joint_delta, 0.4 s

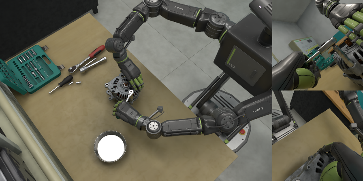R joints 92 67 -93 85 123 -84 -85, 444 -348 851, 4 -7 -100, -17 98 -8, 96, tips 13 -20 120, 21 98 126, 5 110 124, -13 118 114, -28 108 100. L joints 71 -18 -61 22 134 -38 -91, 606 -269 862, 22 -67 -71, -13 70 -70, 0, tips 21 -65 106, 20 -43 63, 5 -40 64, -9 -37 58, -21 -36 55. Torso joints 295. Camera 855 181 1968, -30 -37 -88, -76 65 -1

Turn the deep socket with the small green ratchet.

R500494495496489498507498t496533507i501486502m499486502r499490504l500495503 L502504452497587507455500t504483485i499505499m500500500r500499499l500497497
